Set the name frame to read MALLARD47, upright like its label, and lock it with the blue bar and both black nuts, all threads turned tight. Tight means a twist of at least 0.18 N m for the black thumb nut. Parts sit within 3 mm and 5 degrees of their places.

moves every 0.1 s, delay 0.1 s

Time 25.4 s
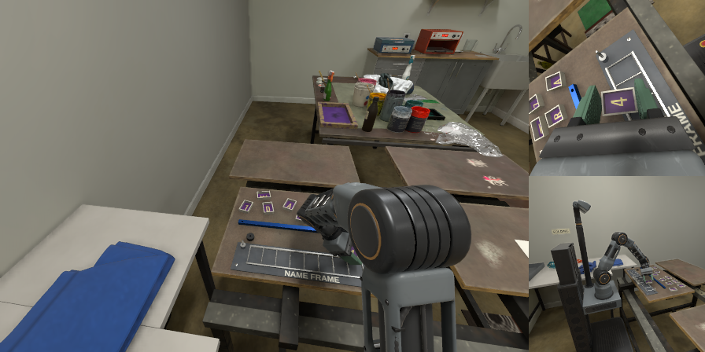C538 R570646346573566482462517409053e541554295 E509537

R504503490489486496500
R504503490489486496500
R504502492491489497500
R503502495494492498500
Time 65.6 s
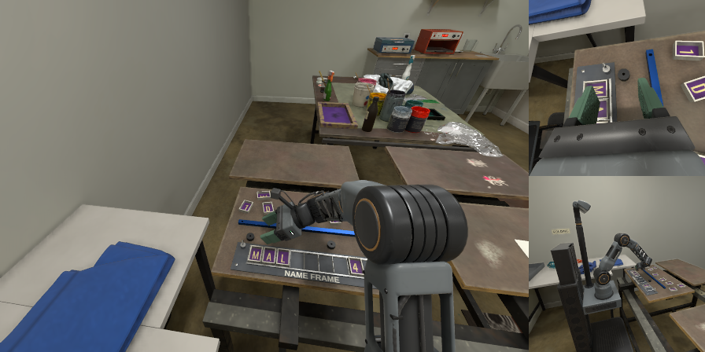C538 R501641370419558503504500600062e544559302 E509537

R500500548500493500500
R499503549500493500500
R499506549500493500500
R499509546501494500500
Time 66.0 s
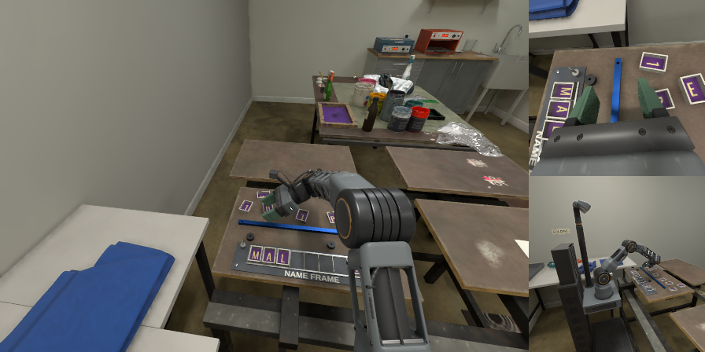C538 R501643391419559494493501600062e544576318 E509537

R500510537501495501500
R500508526501497501500
R500504514
R499501505500500500500
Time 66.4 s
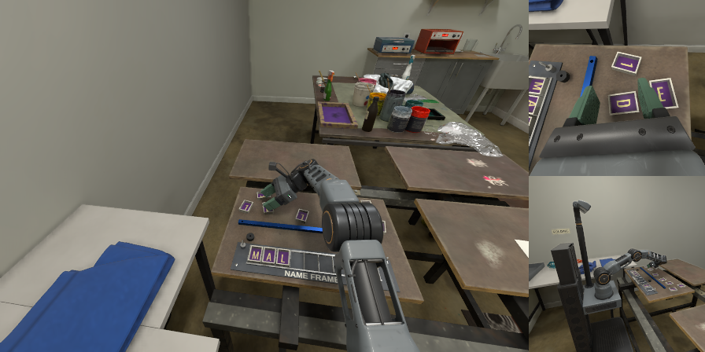C538 R502646402419558490488500599062e544592326 E509537

hold
hold
hold
R500504500
R500509500
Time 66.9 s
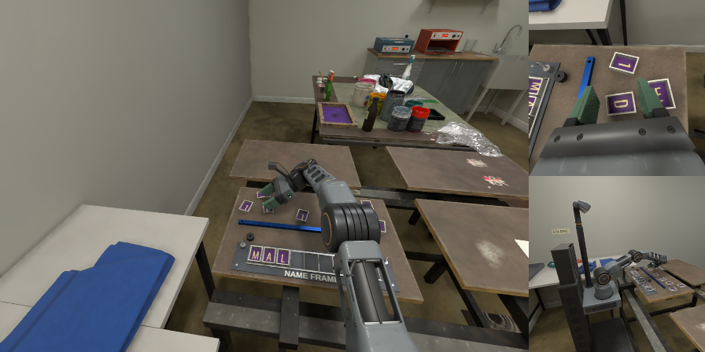C538 R501647403420559490488500599062e543593326 E509537

R500512499
R500513499
R501512500
R501510501
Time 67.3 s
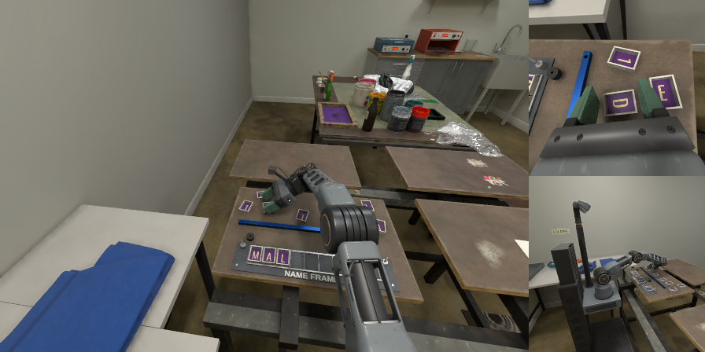C538 R501652402419558490488501599062e544595327 E509537

hold
R500501500
R500500500500500500497
R500500500500500500497
hold
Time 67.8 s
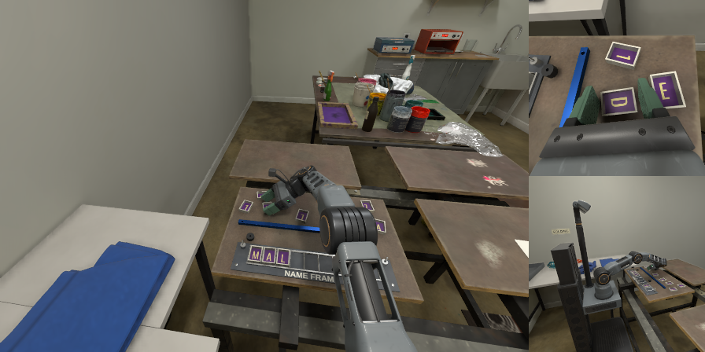C538 R502653403419558490488500599062e544596328 E509537

R500500499500500500497
hold
R500500500500500500497
hold
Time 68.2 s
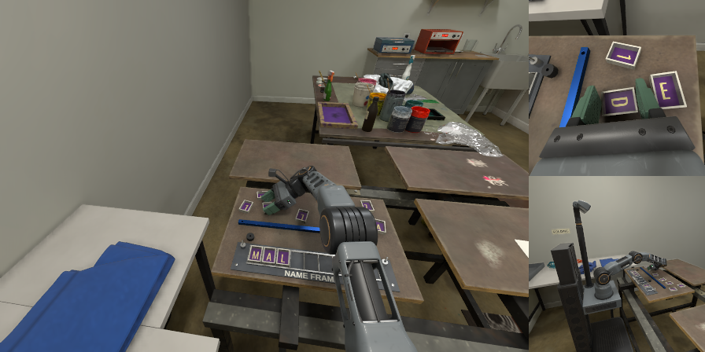C538 R502653402419558490488500599053e544596327 E509537

R500500500500500500497
hold
R500500500500500500497
R500500500500500500497
R500500500500500500497
R500500500500500500497
R500500500500500500497
R500500500500500500497
R500499500500500500497
R500497500500500500497
R500494500500500500497
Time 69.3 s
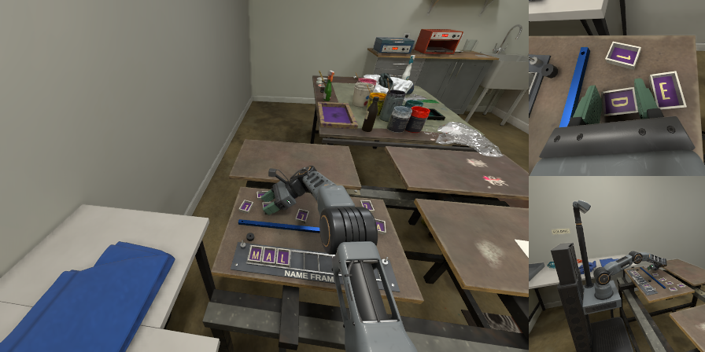C538 R502653402419558490488500599053e544596327 E509537

R500491500500500500497
R501488499500500500497
R507485492500501500497
R515483484500502500497
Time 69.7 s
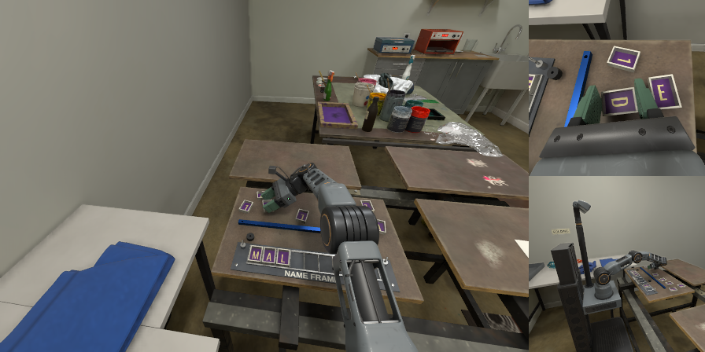C538 R502649402419558490488500599053e544591326 E509537

R525484473501503500497
R532487465500504500497
R535490461500505500497
R535493461500505500497
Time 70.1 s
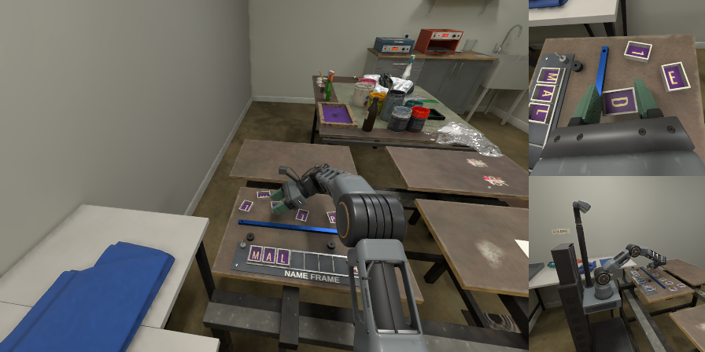C538 R513643390419558495494500600053e550573315 E509537

R536496461500504500497
R536498461499504500500
R536500461499505500500
R536502461500505499500
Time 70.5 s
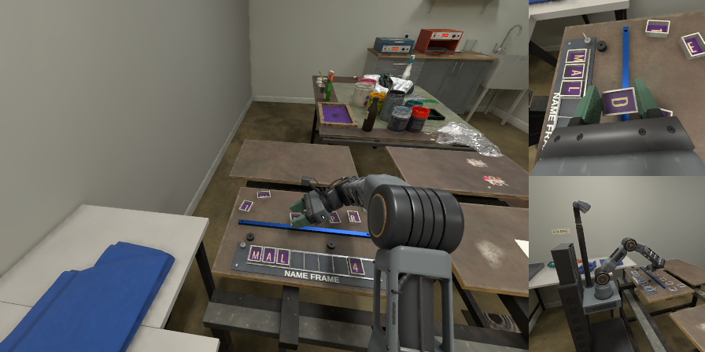C538 R528641373418558501501500600053e556561303 E509537

R536505461500504499500
R536508461499504500500
R536510461499505500500
R534511463500505500500
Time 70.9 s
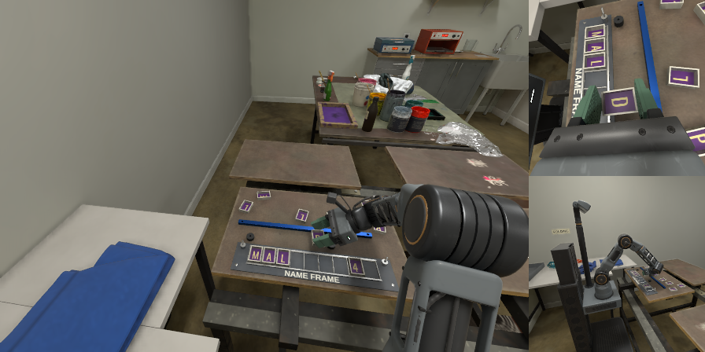C538 R543643356419558507509500600053e563555294 E509537

R528511470500503500500
R520510479500502499500
R511506489
hold
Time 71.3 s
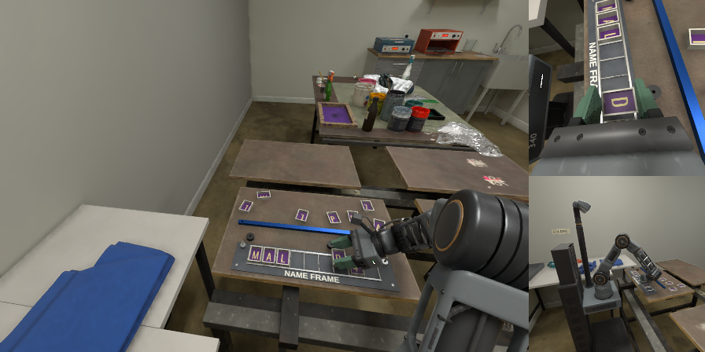C538 R554647344420558512514499599053e567554290 E509537

hold
hold
hold
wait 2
R500502499499500501500
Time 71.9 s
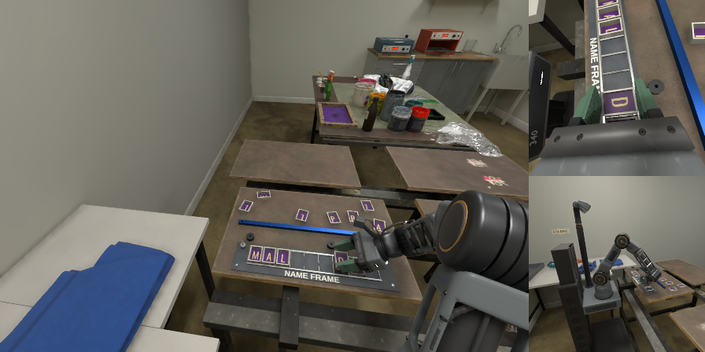C538 R554647344420559512514499599053e567554290 E509537

R501504499
R501505499
R500506500
R500506500
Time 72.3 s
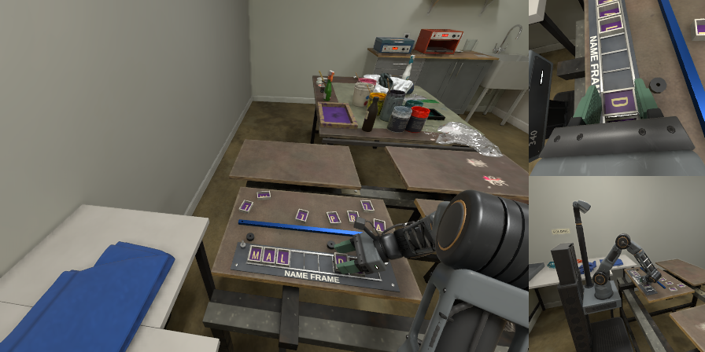C538 R554650343419558511514500599053e568555291 E509537

R500505500
R500505500
R500504500
R500502500
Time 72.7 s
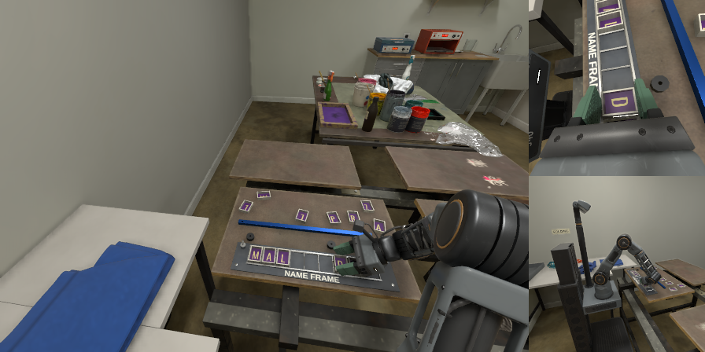C538 R554652343419558511514500599053e568556292 E509537

R500501500
hold
R500500500500500500497
R500500500500500500497
R500500500500500500497
R500500500500500500497
R500500500500500500497
R500500500500500500497
R500500500500500500497
R500500500500500500497
R500500500500500500497
R500500500500500500497
R500500500500500500509
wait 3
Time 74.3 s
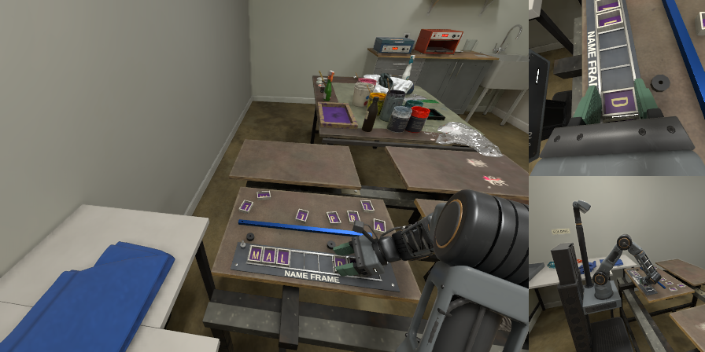C538 R554652343419558511514500599053e569556293 E509537

hold
hold
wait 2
R500497500
R500494500
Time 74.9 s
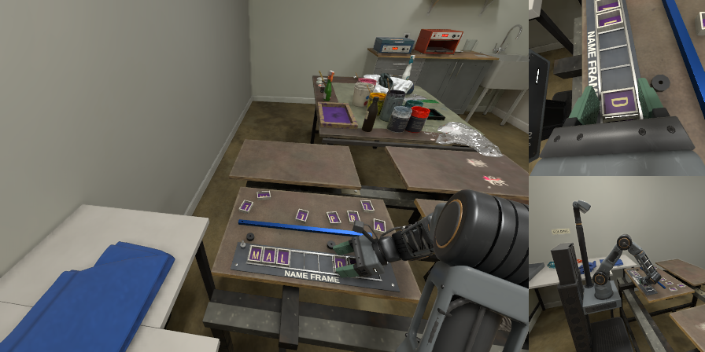C538 R554652343419558511514500599062e568556292 E509537

R500490500
R499488501
R496485509500501500500
R492484520500503500500
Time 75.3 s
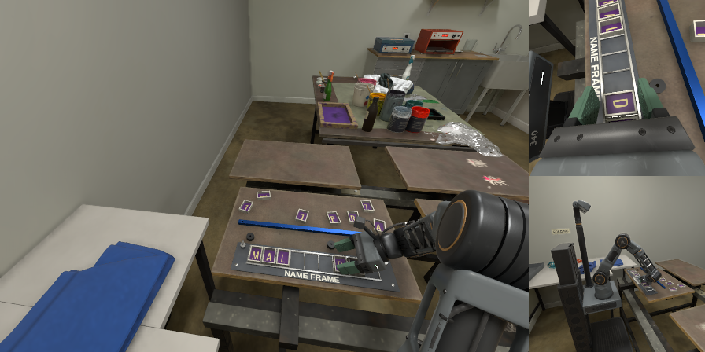C538 R554646345419558512514500599062e566554290 E509537

R486486533500504499500
R482488542500506499500
R479492546500506500500
R479496547500507500500
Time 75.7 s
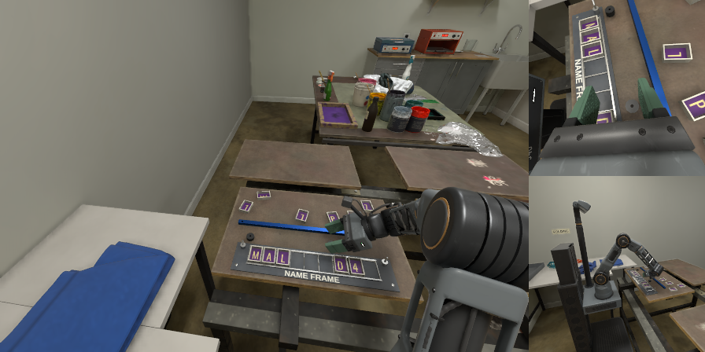C538 R547641361421559517522500598062e562555294 E509537

R479500548500507499500
R480503548500507499500
R480507548501507499500
R481510545501507500500
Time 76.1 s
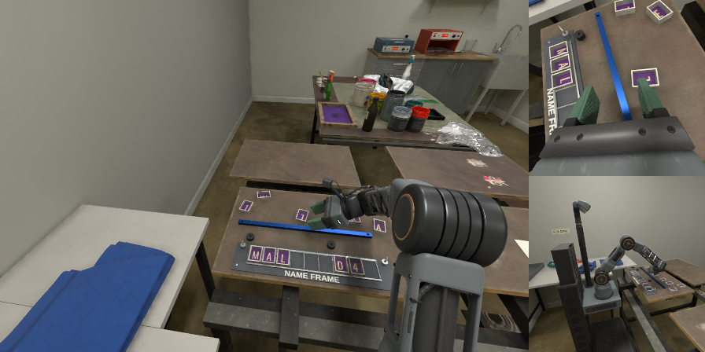C538 R538643382424560525531500595062e559562304 E509537

R484510536500505500500
R489509526500504500500
R495506514
hold
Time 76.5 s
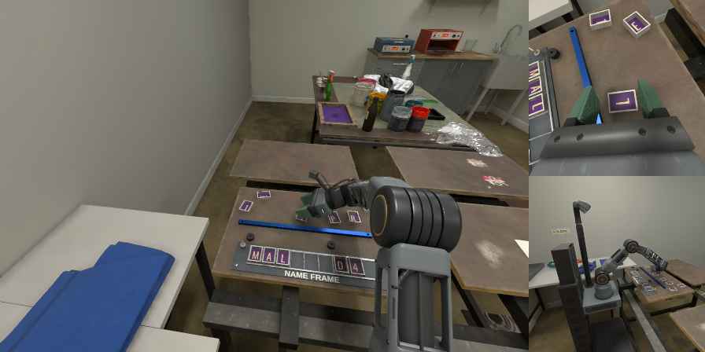C538 R533646394425560529536500593062e557568311 E509537

hold
hold
hold
R500504500
R501508500
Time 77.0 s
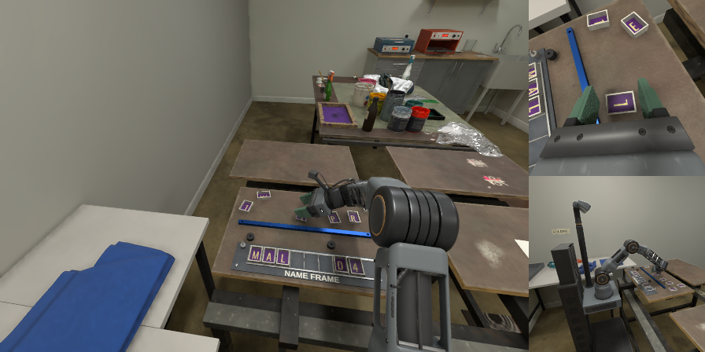C538 R533647394426560529536500593062e557568311 E509537

R501512500
R500513499
R500512500
R500509500
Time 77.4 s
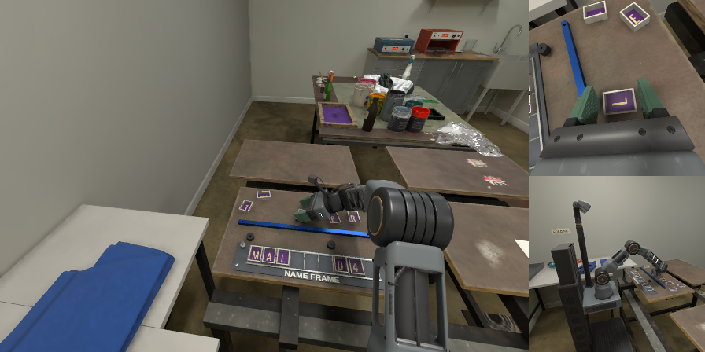C538 R533652394426560529536500593062e557571313 E509537

hold
hold
R500500500501500500497
R500500500501500500497
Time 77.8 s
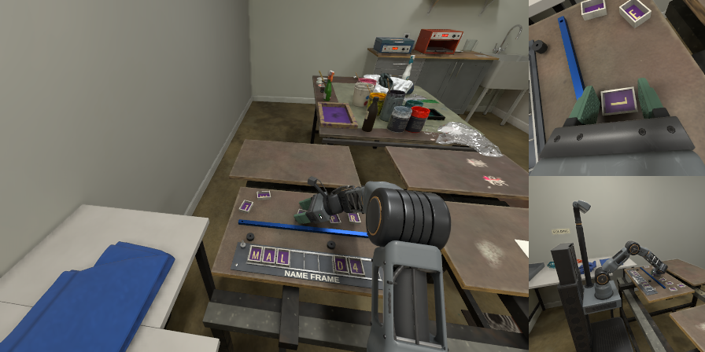C538 R533653394425560529536500593062e557571313 E509537

hold
R500500500500500500497
R500500500
R500500500500500500497
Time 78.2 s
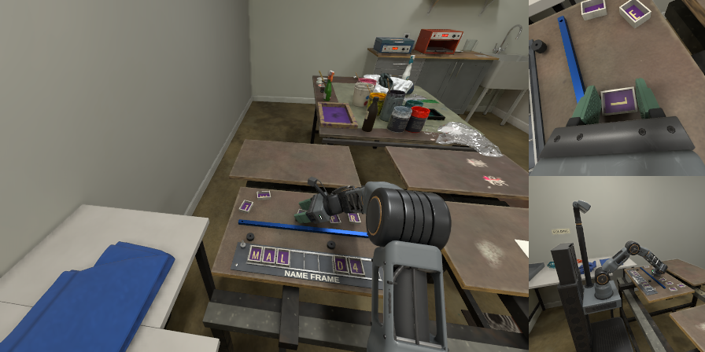C538 R533653394425560530536499593056e557571313 E509537

hold
R500500500500500500497
hold
R500500500500500500497
R500500500500500500497
R500499500500500500497
R500499500500500500497
R500500500500500500497
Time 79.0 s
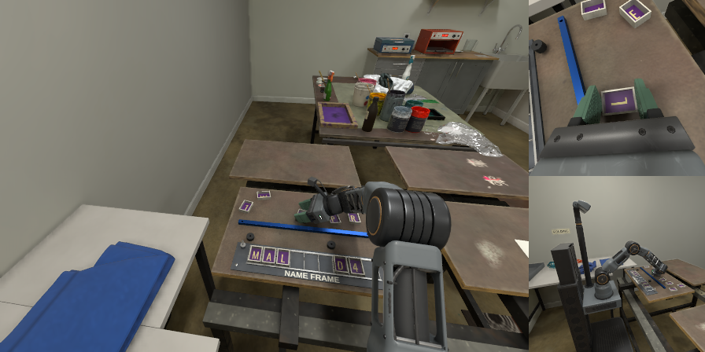C538 R533653394426560530536499593053e557571313 E509537

R500500500500500500497
R500500500500500500497
R500497500500500500497
R500494500500500500497
R500490500500500500497
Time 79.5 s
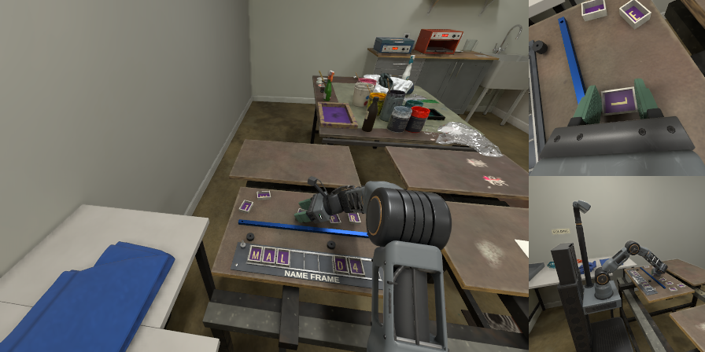C538 R533651394426560530537499593053e557571313 E509537

R500489500499501500497
R500488498498504500497
R500489497498508500497
R499492495496512499497
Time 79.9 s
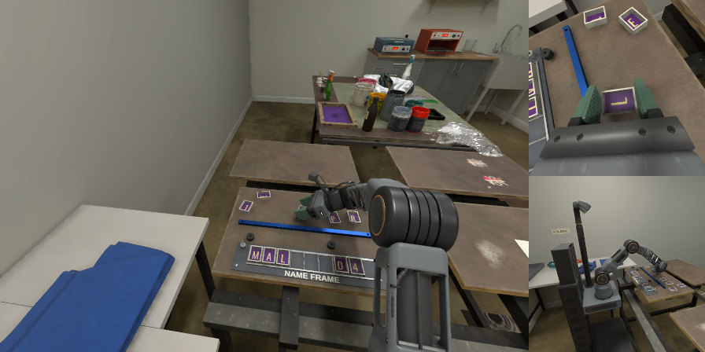C538 R533647393428561533542501591053e556567309 E509537

R499495494495516499497
R499496493494518499497
R500498492494518500497
R499498492495518500500
